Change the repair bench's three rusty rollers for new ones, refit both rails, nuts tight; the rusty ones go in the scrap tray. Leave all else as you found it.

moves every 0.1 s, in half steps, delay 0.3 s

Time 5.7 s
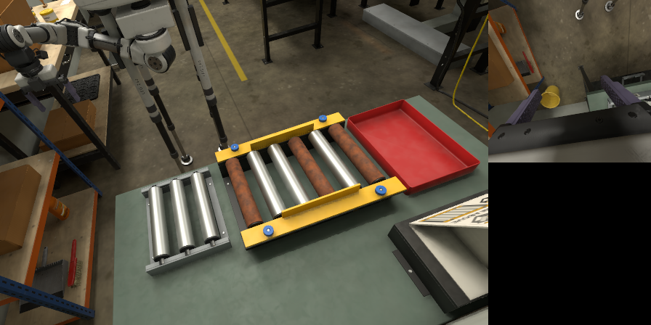C550 R320621435500600500596500529110e306596518

hold
R500494500
R500480500e500482500
R500464500e500464500
R500456500e500454500
R500462500e499458501
R500472500e499470501
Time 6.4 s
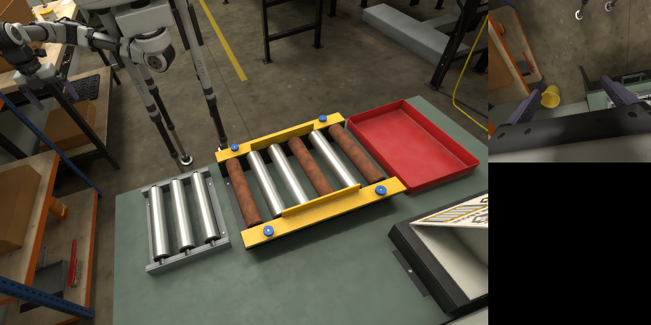C550 R320618435500600500596500529110e307595518

hold
hold
hold
hold
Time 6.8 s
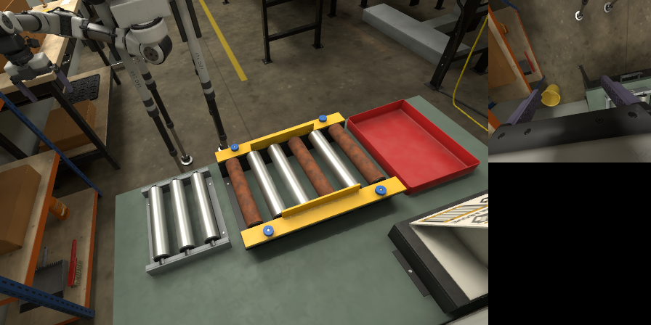C550 R320611435500600500596500529110e306586518

hold
Re494516492
Re487534482
Re484546476
hold
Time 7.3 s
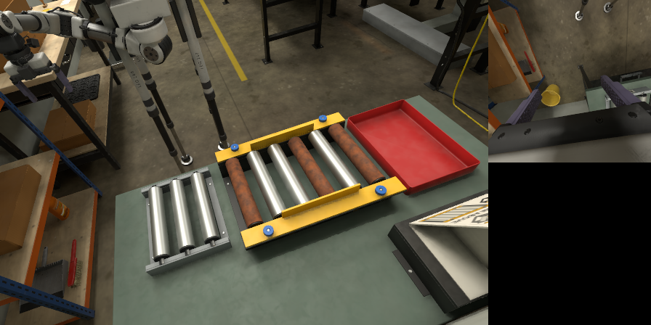C550 R320611435500600500596500529110e306586518

hold
hold
B501501500
B503504500
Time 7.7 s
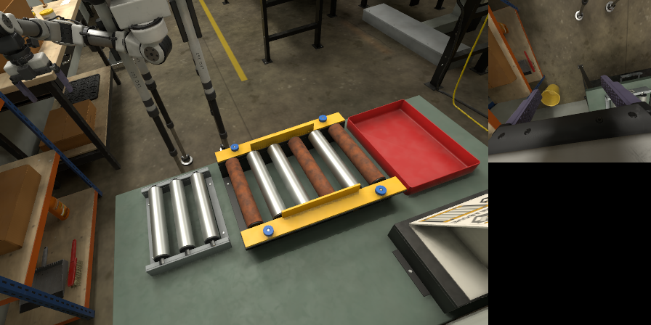C550 R320612435500600500596500530110e304593515

B508509500
B513515500
B518521500
B522526500
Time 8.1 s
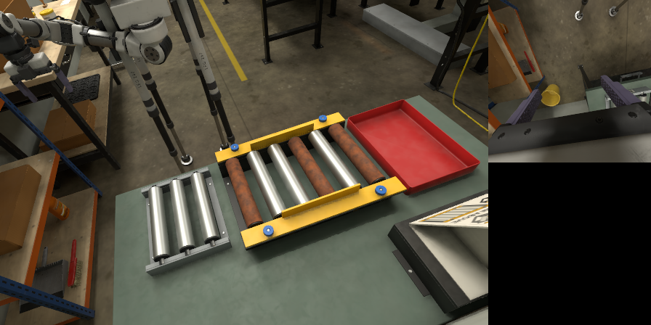C550 R321611435500600500596500529110e306593514

B526531500
B529535500
B532538500
B535541500
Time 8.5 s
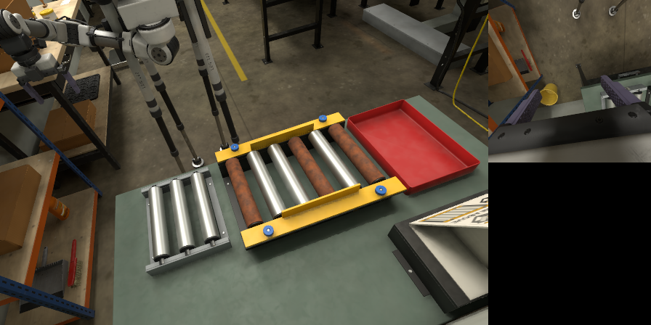C550 R332611430500600500596500529110e318593509

B536543501
B537544501
B537544500
B538544500
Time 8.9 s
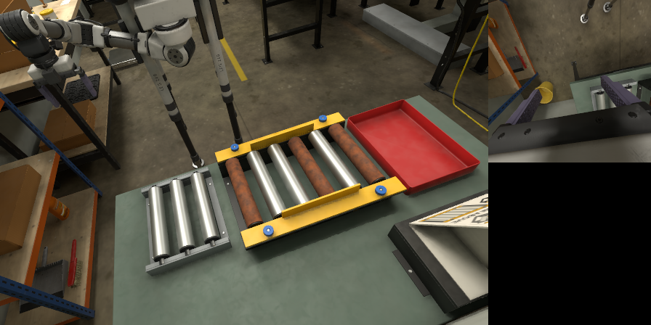C550 R349611423500600500596500529110e333593502

B537543500
B535541500
B532538500
B529535500
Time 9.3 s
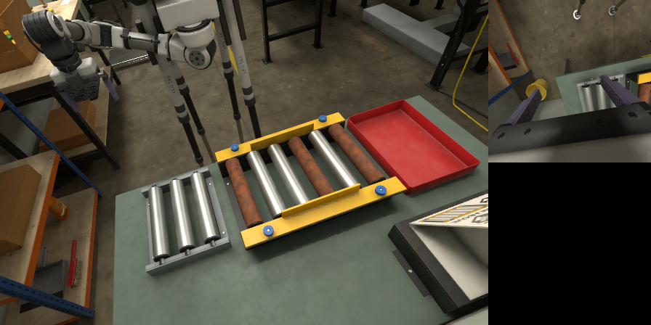C550 R371611414500600500596500530110e355593493

B526531500
B523527500
B519522500
B514516500
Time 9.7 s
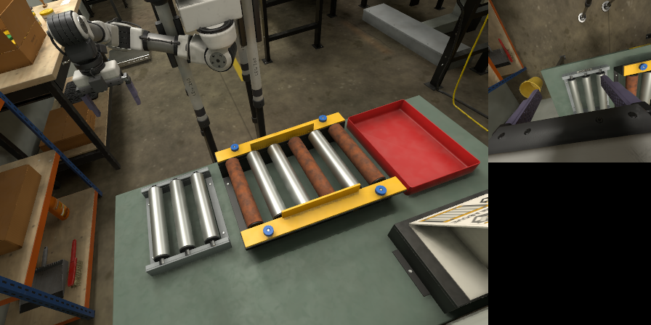C550 R391611405500600500596500530110e375593485

B509510500
B504505500
hold
hold
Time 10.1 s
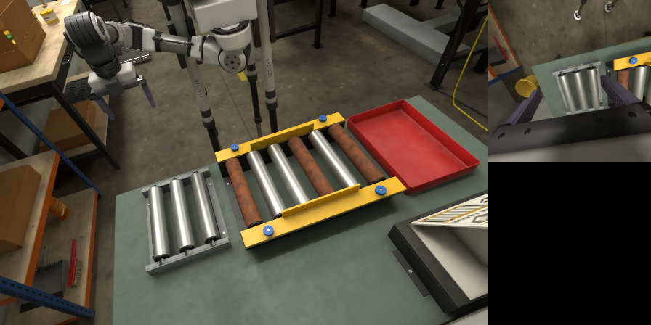C550 R403611400500600500596500530110e388593479

hold
hold
hold
hold
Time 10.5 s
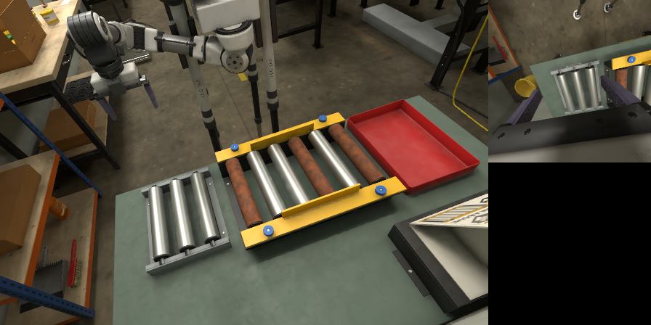C550 R404611400500600500596500530110e388593479

R534510508500506500460e510470521
R573522517500512500460e511470527
R604530527500518500460e505488513
R618536530500522500460e501496501
R625538528501524499460e506484494
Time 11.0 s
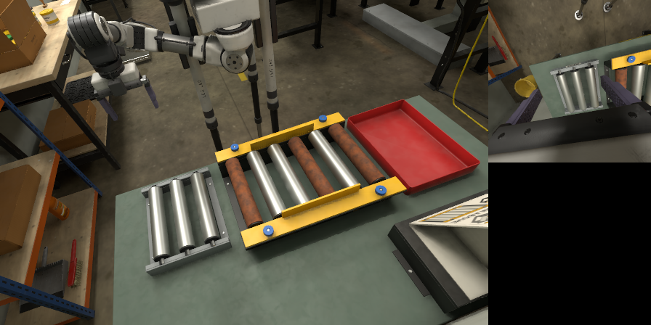C550 R408613401500600500596500527109e389589482

R628538531501522499464e510474487
R628538531500522497500e508476474
R628538531500522497500e506482456
R628538531501524499500e504492429
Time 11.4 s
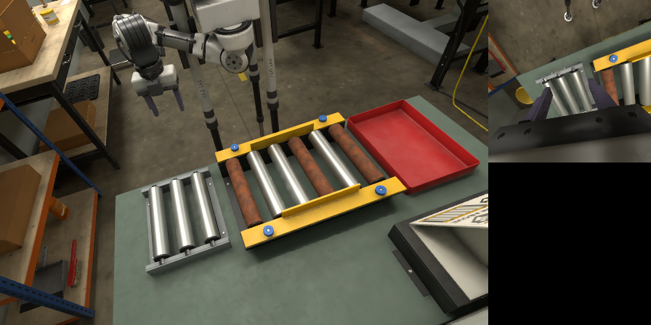C550 R432620406499600500599501512053e391586481

R628538531501524499500e506500406
R628538531499522499500e514504386
R628538531499522499500e527500371
R628538531501522499500e542508349
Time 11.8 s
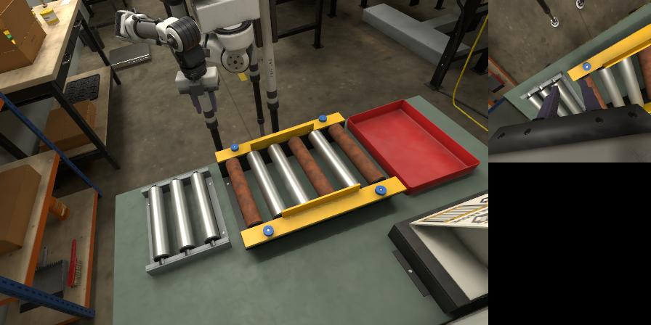C550 R456627411499600500600501498038e392583473

R627538529501522499500e564510340
R627540529501522499500e585518332
R628538531499524499500e608516337
R629538529499524499500e629516350
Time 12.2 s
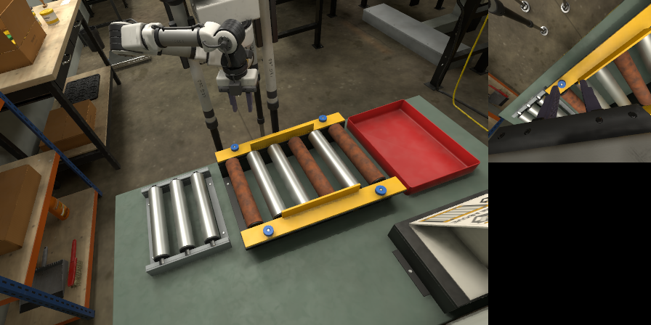C550 R485636418499600500598501480038e401583438

R629538529500522497500e645522368
R628538531501522499500e654510393
R625538531499522499500e659516411
R617536528499520499500e647514436
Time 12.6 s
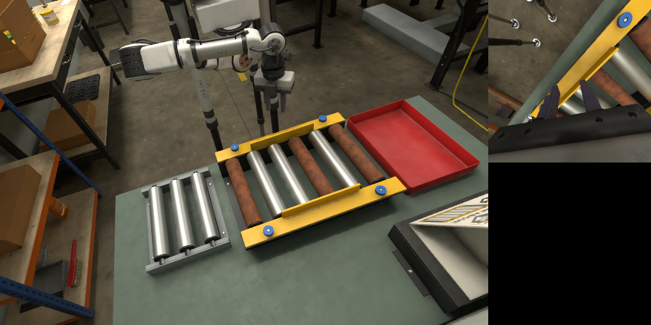C550 R508643423499600500594501465038e419585414

R602536523500518497500
R578534516500516497500
R554532513499512499500
R531520508
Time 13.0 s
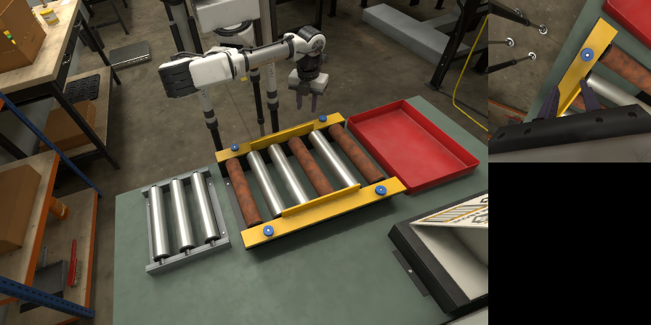C550 R536652430499600500587501450038e456588393

hold
hold
hold
R501524499501508499500
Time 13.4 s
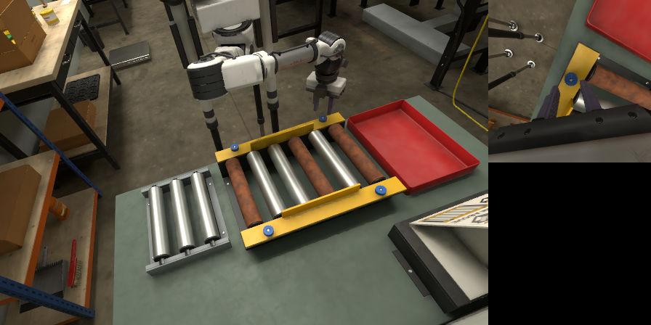C550 R545657432499600500583500444038e466588392

R503546497501512499500
R501546499500510500500
R501530501
R500516503
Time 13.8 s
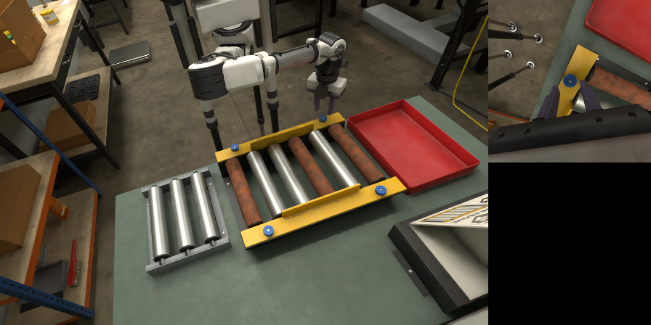C550 R546659432500600500582500443038e466589391

R500508500
hold
hold
R500500500500500500480
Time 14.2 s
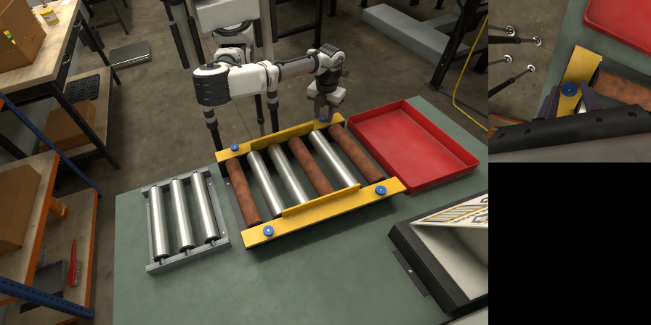C550 R546666432500600500579500439038e467592390

hold
hold
hold
hold
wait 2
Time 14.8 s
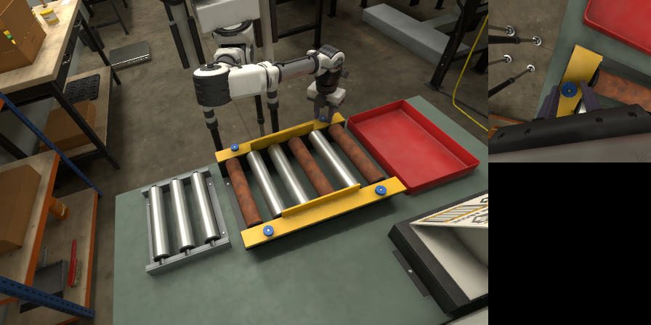C550 R546667431500600500579500439031e467592390

hold
R501500499500456500500e500508497
R501500499501410499500
R501500499501384499500e498528493
R501500499501378499500
R501500499500374497500e500530494
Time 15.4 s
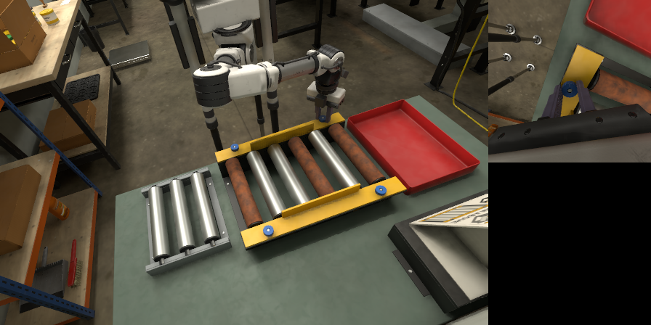C550 R546667432500600500585500448027e467593390

R501500499500374497500
R504500498500374497500e498528493
R504500498500374497500
R504500498500374497500e501526496
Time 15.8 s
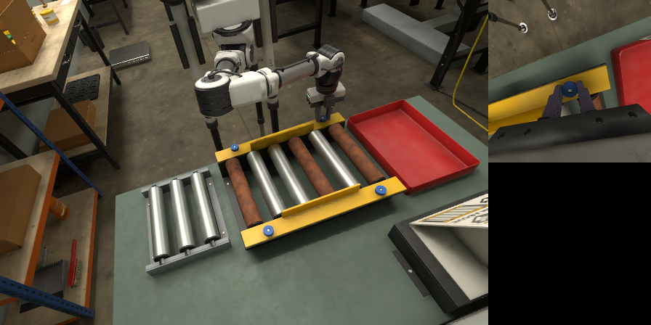C550 R546666432499600500592501540027e467600388

R504500498503372497500
R506500500503372497500e498526496
R504500501503374497500
R504500501503374497500
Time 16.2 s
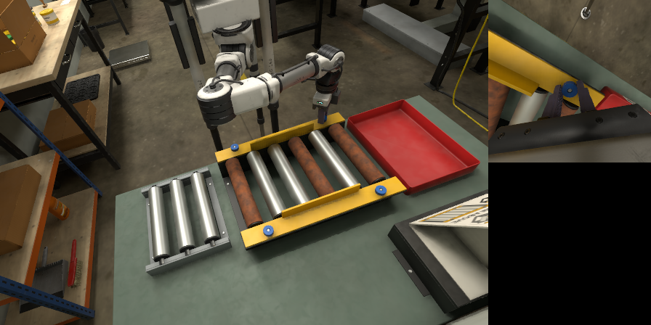C550 R545666431499600499526501597027e467606387

R504500501503374497500e501524499
R504500501501374499500
R504500501501372499500e500520497
R503500503501372499500
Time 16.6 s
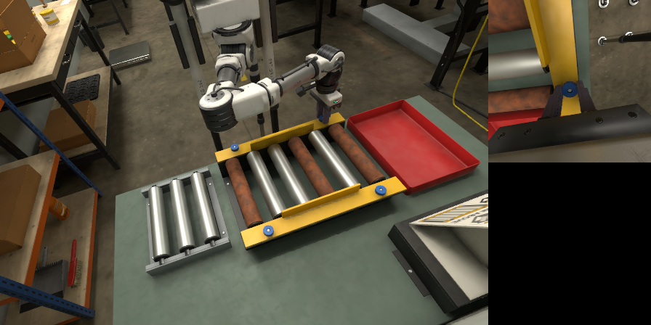C550 R545666431499600499450500587027e468609387

R503500503501374499500e501518499
R503500503501374499500
R503500503501372499500e501522499
R503500503501372499500
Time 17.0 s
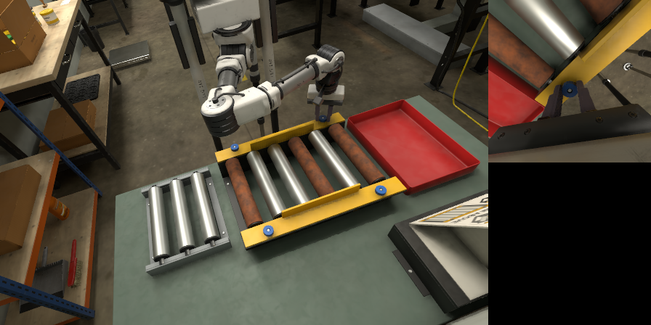C550 R546666431499600499401499514027e468613386

R503500503501374499500e501518499
R501500501503374500500
R501500501503378500515e500512500
R501500501501396499508
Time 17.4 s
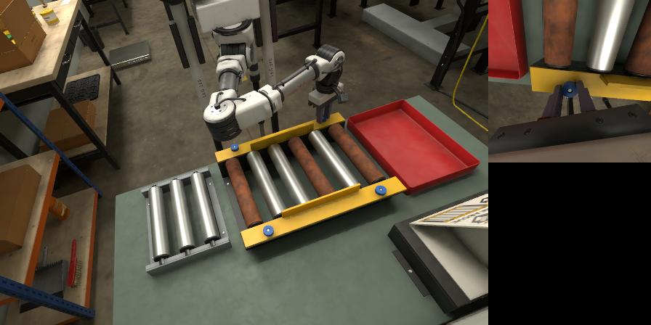C550 R546666431500600499427499431027e469617386

R501500501501426499500
R500500500501496499500
R500500500500568500500e496490499
R499500501500610500500
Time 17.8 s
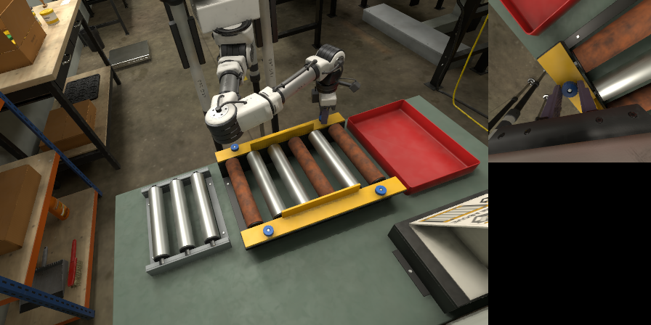C550 R546666431500600499503499400036e469620386

R499500501501622501500e499486499
R500500500501624501500
R501500499500626500500e497482500
R500500500500626500500
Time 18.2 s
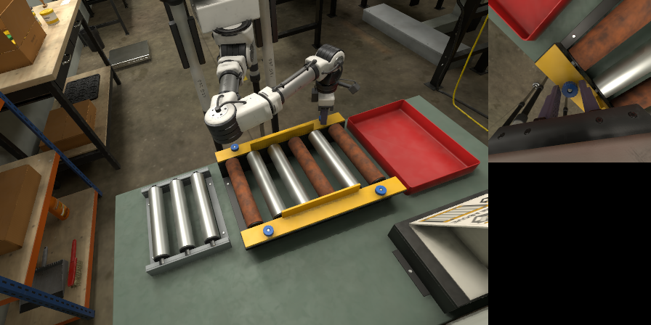C550 R546666431500600500462500407035e469619386

R499500501499624501500e500480500
R499500501500624503500e500480500
R500500500501626501500
R501500499500626500500e496478502
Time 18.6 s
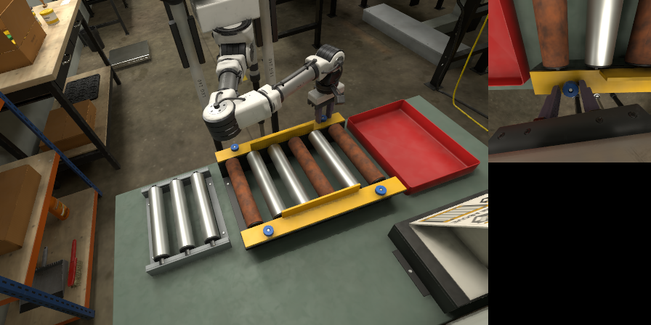C550 R546666431500600500404500472035e468615386

R500500500500624500500
R500500500500624500500
R500500500501626501500e497476503
R500500500501626501500
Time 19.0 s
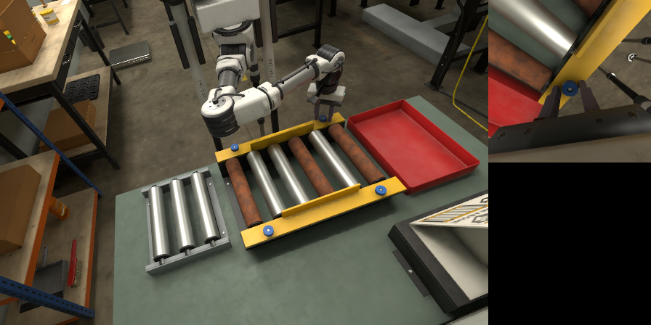C550 R546666431500600500418500558035e468611386

R500500500499626501500
R500500500499624501500e500476503
R500500500501624501500
R500500500500626500500e496472504
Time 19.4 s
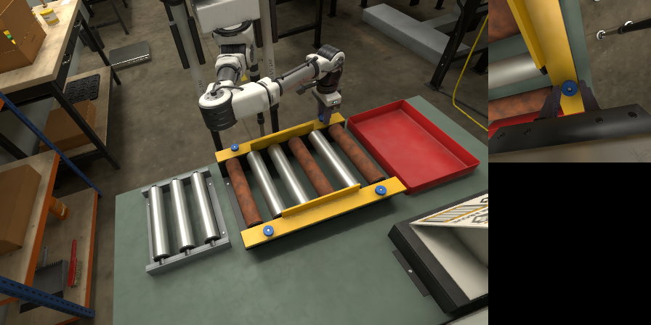C550 R546666431500600500483500599035e467607387

R500500500500626500500
R500500500500624500500e494468506
R500500500500624500500
R500500500501626501500
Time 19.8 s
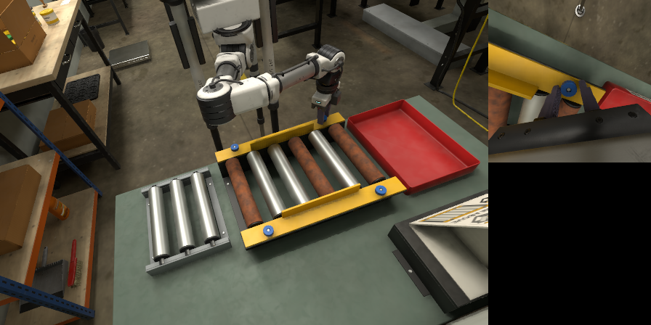C550 R546666431500600500567500575035e467602388

R500500500501622501487e499470507
R499500499500604500500
R499500499500572500500
R500500500500502500500
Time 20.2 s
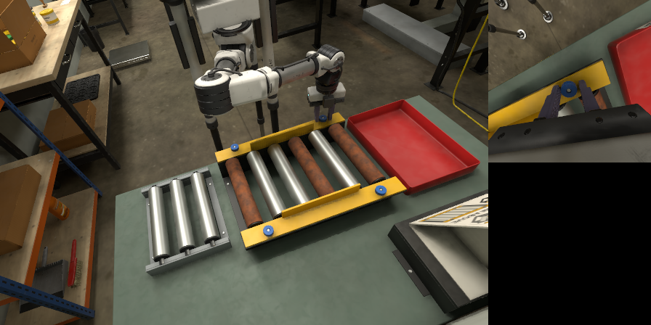C550 R546666432500600500600500494035e467597389

R500500500500432500500e503514497
R503498500499392499500
R503498500500378497500
R503498500501374499500e500532492
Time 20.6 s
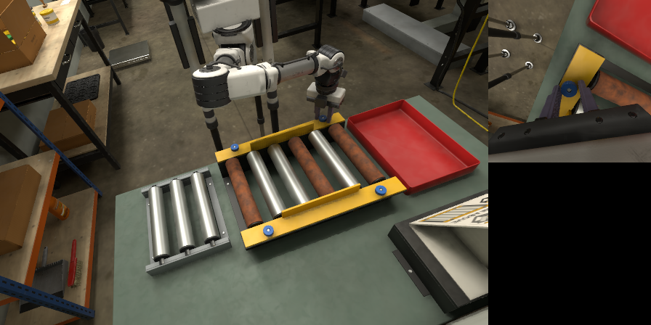C550 R546666431500600500587500450027e467593390

R503498500501374499500
R503498500500374497500e501524496
R503498500500374497500
R503498500500374497500
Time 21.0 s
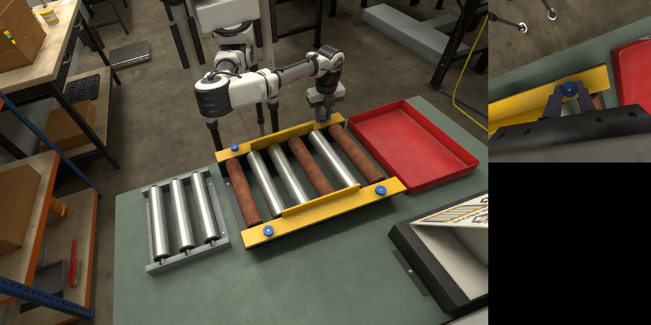C550 R546666431500600501595500530027e467599388

R503498500500374497500e501526496
R503498500500374497500
R503498500501374499500e503524497
R503498500501374499500
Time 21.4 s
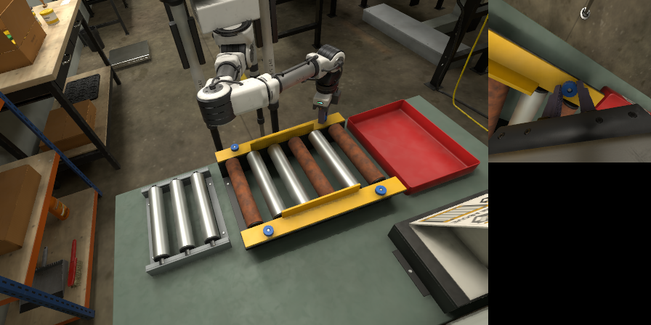C550 R546666431499600500536500593027e467605387

R503498500501374499500e500520497
R503498500501374499500
R503498500500374497500e503516500
R503498500500374497500
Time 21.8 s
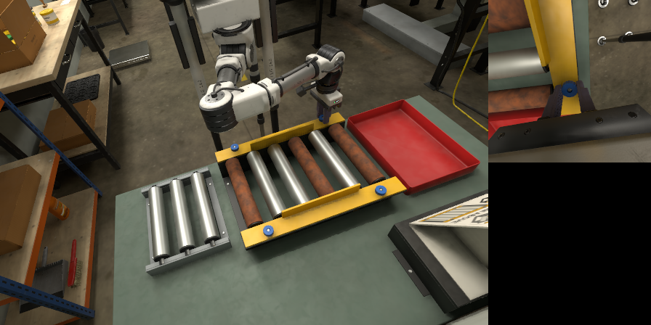C550 R546666431499600500450500587027e468610387

R503498500501374499500
R503498500501374499500e501518499
R503498500500374497500
R503498500500374497500e499514499
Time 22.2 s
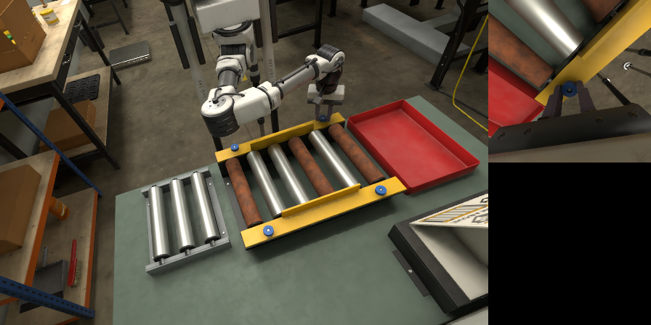C550 R546666431499600500401499515026e468614386

R503498500500374497500
R503498500500374497500
R503498500501376499514e499514499
R503498500501394499509
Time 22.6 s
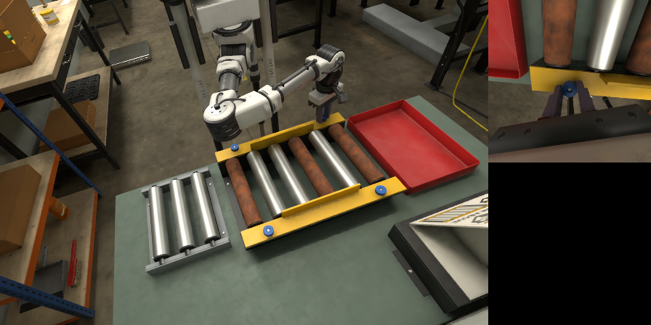C550 R546666431499600500427499432026e469617386

R504498501501418499500
R504498501503454497500
R501500501501482499500
hold
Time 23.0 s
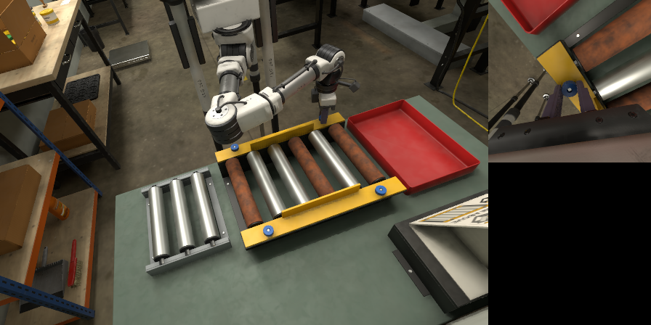C550 R546666431499600499503499400026e469620386

hold
hold
hold
R500500500500544500500e496492499
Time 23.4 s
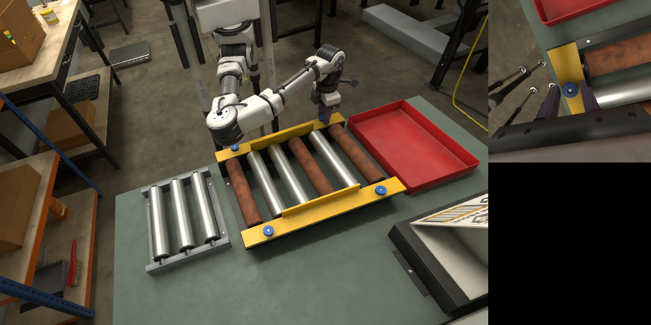C550 R546666432500600500524500403035e469621386

R500500500500590500500
R500500500500616500500e497484500
R500500500500622500500
R499500499500624500500e494482500
R500500500501624501500
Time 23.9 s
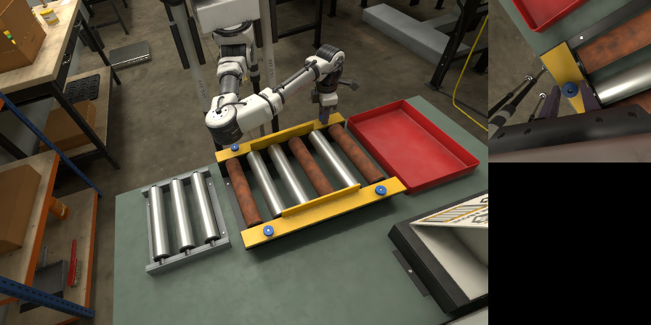C550 R546666431500600500483500401035e469619386

R500500500501624501500e499478501
R500500500500626503500
R500498500499626501500
R501498501500626500500
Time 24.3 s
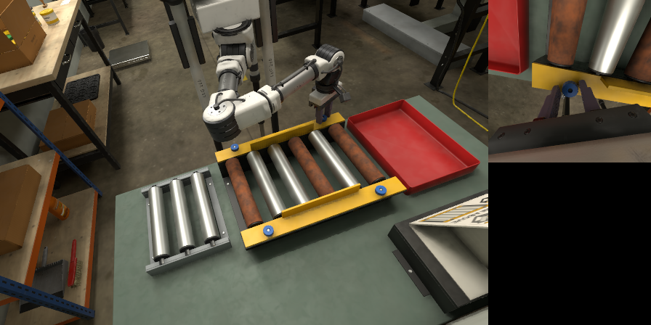C550 R546666431500600500419500442035e468617386

R500500500500624500500e496478502
R499502499501624501500
R500500500501626501500
R500500500499626501500e503478503
